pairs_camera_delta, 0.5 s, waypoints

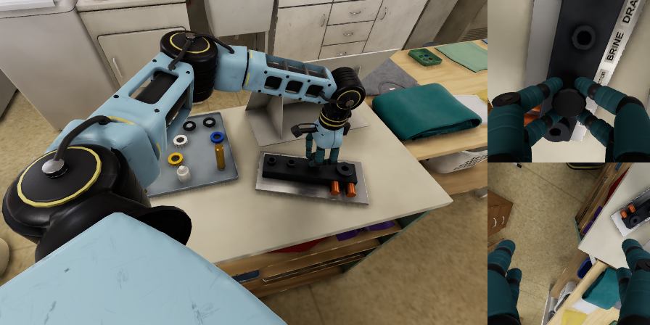R 476 -37 167, 0 62 79, -69 -57 44, 112, tips 19 -66 131, 19 66 131, -19 66 131, -19 -66 131. L 203 -12 650, 0 61 79, -10 -79 61, 11, tips 20 13 129, 19 -14 129, -19 -13 129, -19 13 129. Base. Head 46 52. Camera 598, 0 -61 -79

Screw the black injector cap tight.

R: position x=+0 y=+0 z=+0 | L: position x=+1 y=+0 z=+1 rotation rx=+0.3 ry=+42.2 rz=+54.5 grip=-11 thumb thumb_x=-1 thumb_y=-15 thumb_z=-8 index index_x=+0 index_y=+27 index_z=-16 middle middle_x=+0 middle_y=+26 middle_z=-15 ring ring_x=+0 ring_y=-25 ring_z=-14 | base forward=+0 left=+0 turn_left=+0.0 | head pan=-0.1 tilt=+0.0
